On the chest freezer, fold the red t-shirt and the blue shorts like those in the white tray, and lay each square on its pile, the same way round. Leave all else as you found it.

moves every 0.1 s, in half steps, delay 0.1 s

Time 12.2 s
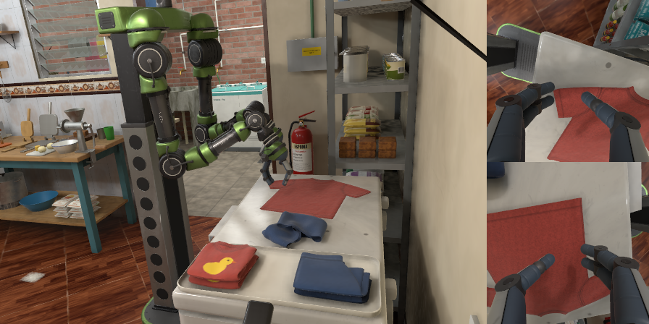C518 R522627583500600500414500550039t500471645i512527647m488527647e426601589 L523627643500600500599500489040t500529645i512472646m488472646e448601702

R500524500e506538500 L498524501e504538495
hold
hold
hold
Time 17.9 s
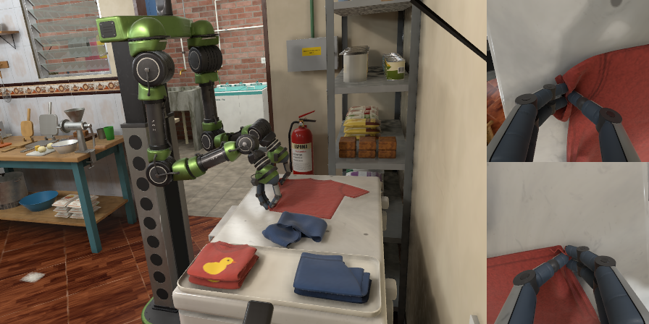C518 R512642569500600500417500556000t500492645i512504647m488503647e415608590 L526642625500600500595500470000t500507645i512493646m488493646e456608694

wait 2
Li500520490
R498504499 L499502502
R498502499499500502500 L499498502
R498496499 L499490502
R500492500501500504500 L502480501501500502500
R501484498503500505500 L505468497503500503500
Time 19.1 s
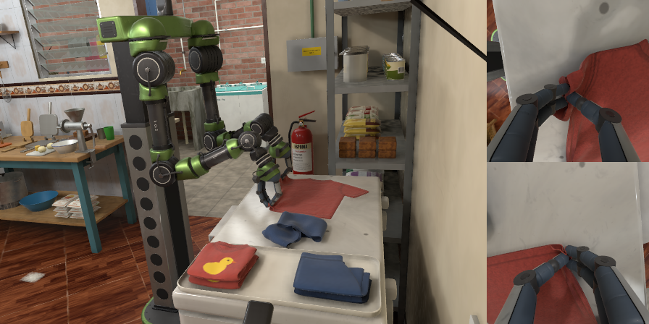C518 R513639569497600502417496556000t500493645i512504647m488503647e418608589 L528636624497600501595503470000t500506644i512494646m488493646e459608691

R507488496506500510500 L517466492504500509500
R509488496505500512500 L521470491505500512500
R510490494505500512500 L524470488505500512500
R510490494505500512500 L529472485507500512500
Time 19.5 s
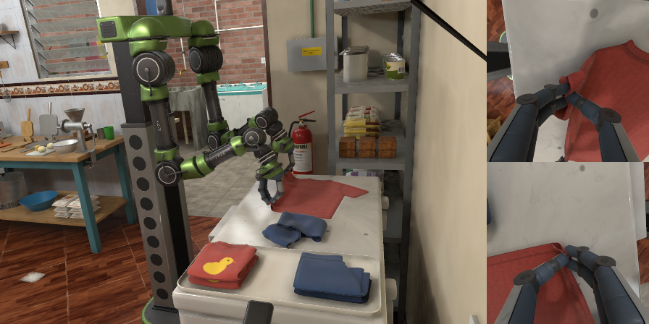C518 R514637568491599505417490555000t500493645i512504647m488503647e423608589 L531631623492600504595509470000t500506644i512494646m488493646e464608685

R512492495506500510500 L531474484505500512500
R514492494506500510500 L536476483505500512500
R514494494505500512500 L538478482505500512500
R515494492505500512500 L540482482505500512500
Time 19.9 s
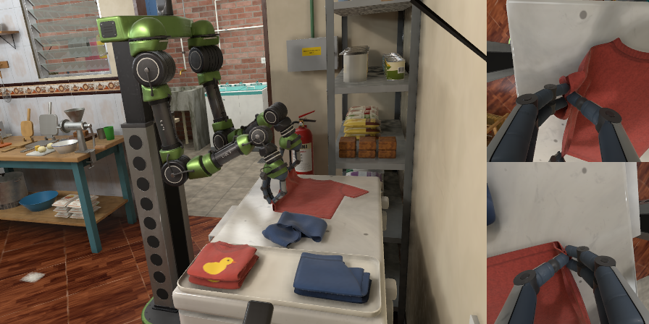C518 R516636567485599508418483555000t500493645i512504647m488503647e429608587 L536626620485599507594516470000t500506644i512494646m488493646e472606678

R514496494504500509500 L540486482506500510500
R514496494504500507500 L533488484504500507500
R509498496 L525492491503500505500
R505498497501500504500 L514494494
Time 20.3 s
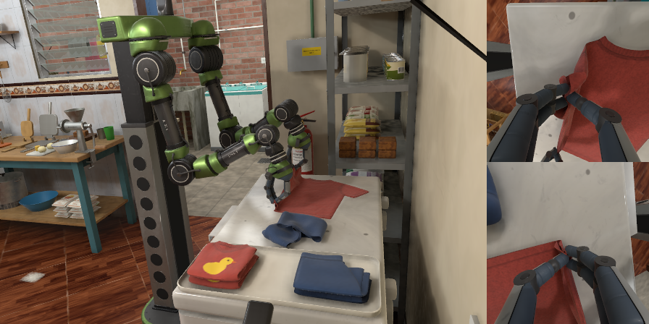C518 R518636566479597510419477554000t500493645i512504647m488503647e435607586 L543624617480597510593522471000t500506644i512494646m488493646e480603671

hold
hold
L499500502500500500500
hold
hold
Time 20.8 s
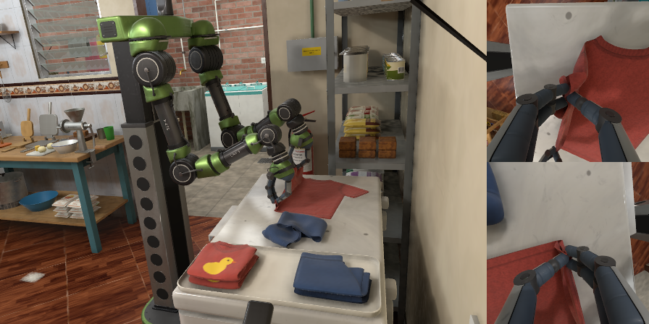C518 R519636566478597510420476554000t500493645i512504647m488503647e437607586 L544624616479597510593523471000t500506644i512494646m488493646e482602669

L498498501
hold
L500498500
R500500500502500501500 L502500499501500502500
R504500499503500503500 L512502495503500505500
R507500496504500507500 L519504491504500507500
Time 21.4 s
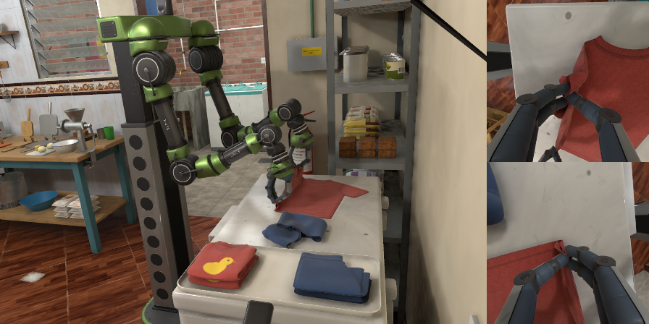C518 R519636566478597511420475554000t500493645i512504647m488503647e437607586 L544624616478597511593524471000t500506644i512494646m488493646e482601669

R512500495504500509500 L528506487504500509500
R514502494505500512500 L533508484505500512500
R514504494505500512500 L537512485506500514500
R515504492506500514500 L537514485506500514500
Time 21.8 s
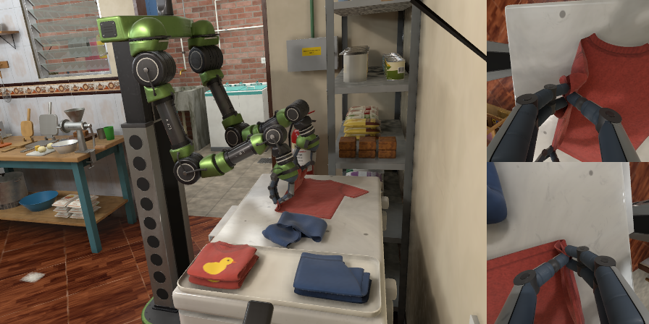C518 R521636565473595513421470553000t500493645i512504647m488503647e442606584 L549625614473595513591530472000t500506644i512494646m488493646e487599666

R515506492506500514500 L535516485506500514500
R514506494506500514500 L531518484506500514500
R512506493506500514500 L531520486507500512500
R512506495507500512500 L528522487507500512500
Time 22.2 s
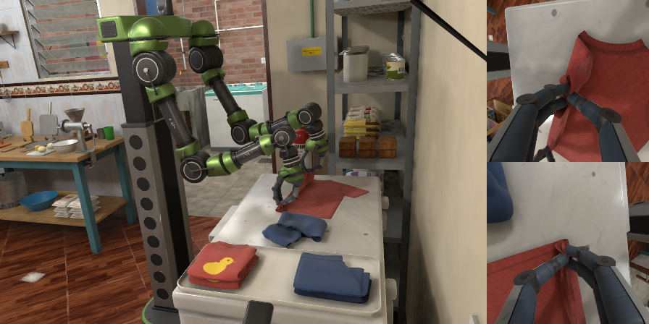C518 R523637563465592517424462552000t500493645i512504647m488503647e448604583 L554628611464592517588539473000t500506644i512494646m488493646e494594661

R512506495507500512500 L526524489505500512500
R510508494506500514500 L524526490505500512500
R512510495506500514500 L524530490505500512500
R510512494506500514500 L523534492505500512500
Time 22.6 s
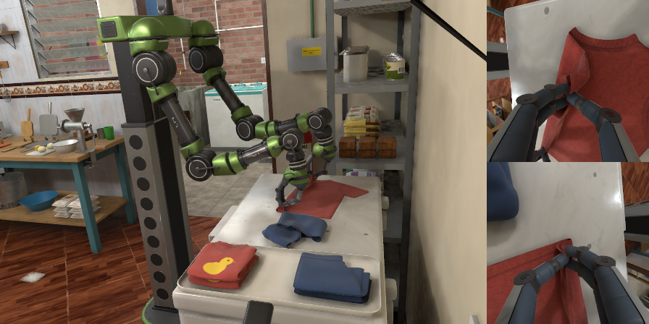C518 R525639562458588520427454550000t500493645i512504647m488503647e454602581 L559632609458588521585546475000t500506644i512493646m488493646e500589657

R509510496505500512500 L521536491505500512500
R507510496505500512500 L517534492505500512500
R507508498504500509500 L512528495504500509500
R504508499502500507500 L507520498502500507500
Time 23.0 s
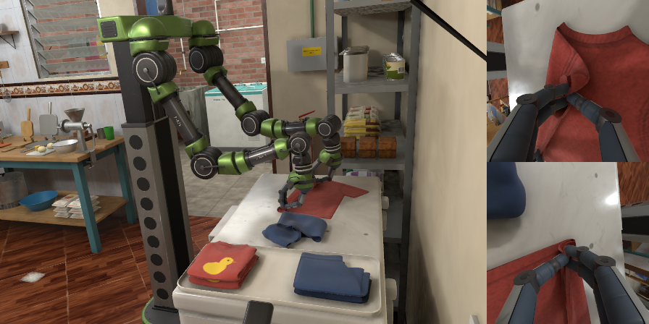C518 R527640562452584523431447549000t500493645i512504647m488503647e459600579 L562638608452584524581553476000t500506644i512493646m488493646e506583653

L504514501
R500502500501500502500
L499502502
hold
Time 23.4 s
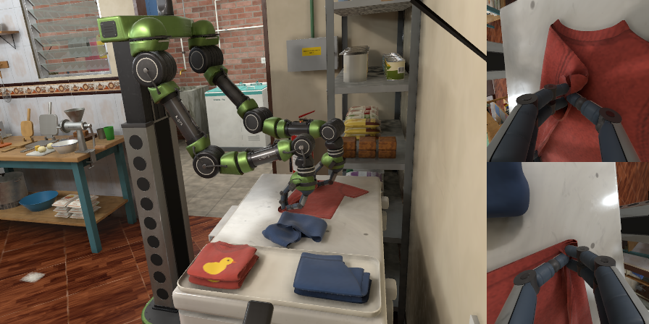C518 R528641561449583524432444548000t500493645i512504647m488503647e461599578 L563640607450583524580555477000t500506644i512493646m488493646e509580652

hold
hold
R495498503 L495496503
R493496504 L490490506
R490496506 L485486508
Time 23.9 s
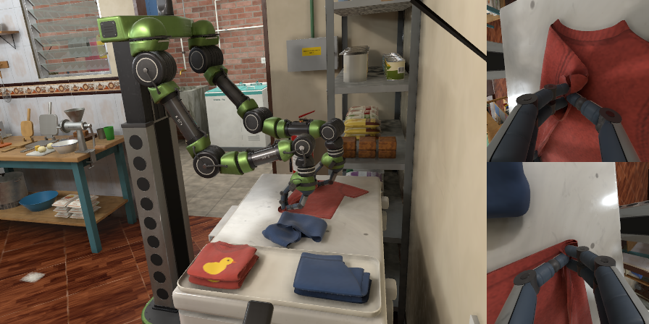C518 R527641561449583525432444548000t500493645i512504647m488503647e461599578 L563640607450583524580555477000t500506644i512493646m488493646e509580652

R488494507 L483482510
R488494507 L483480510
R488492507 L483480510
R488494505 L485482508
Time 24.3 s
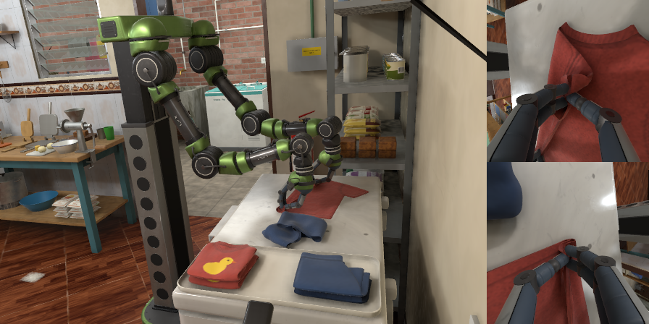C518 R526641562449583524432444548000t500493645i512504647m488503647e460600579 L561638609450583524580555477000t500506644i512493646m488493646e507583653

R491494504 L488484507
hold
hold
hold
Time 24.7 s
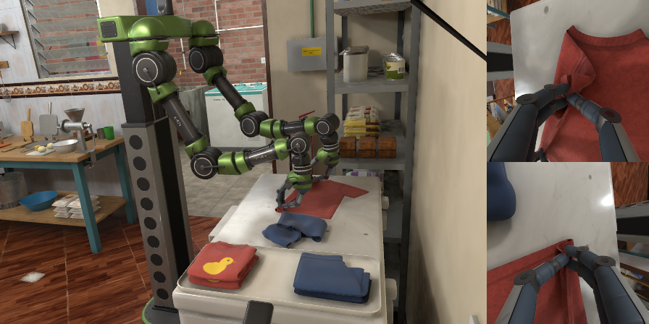C518 R525640563449583524432444548000t500493645i512504647m488503647e459600579 L559636609450583524580555477000t500506644i512493646m488493646e505584654

L498498501
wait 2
Rt500522487i500481489m500482489 Lt500479487i500517491m500515492
Rt500507495i500496496m500497496 Lt500495495i500503497m500502497
Rt500489500i500513499m500513499 Lt500514500i500487500m500487500
Rt500483501i500518500m500517500 Lt500521502i500481501m500482501
Rt500480502i500520500m500520500 Lt500523503i500479502m500480502
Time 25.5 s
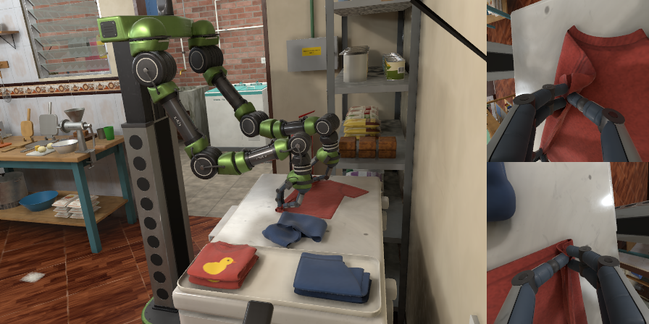C518 R525640563449583524432444548001t500490643i512509646m488508646e459600579 L559635609450583524580555477005t500511643i512489645m488488645e505584654

R499498502t500488502i500512501m500513501 Lt500513501i500488501m500489501
Rt500495500i500505500m500506500 Lt500504500i500496500
Rt500497501
Rt500497501i500499500 L500500500t500499500
R500500500 L502500499m500501500
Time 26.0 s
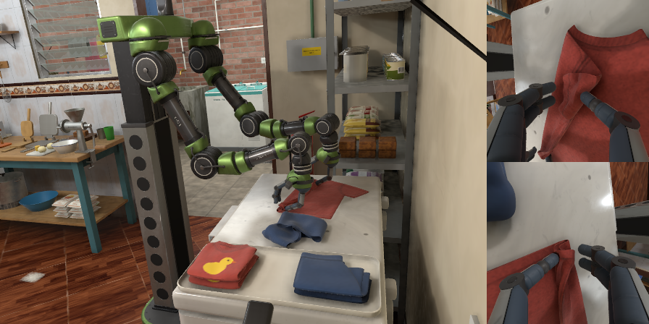C518 R525640563449583524432444548029t500477645i512524647m488523646e459600579 L559635609450583524580555477036t500528645i512474646m488474646e505584654

R502500501t500496501 L504500499
R504500499 L504500499
R504500499t500495501 L504500499
R505500497 L504500499
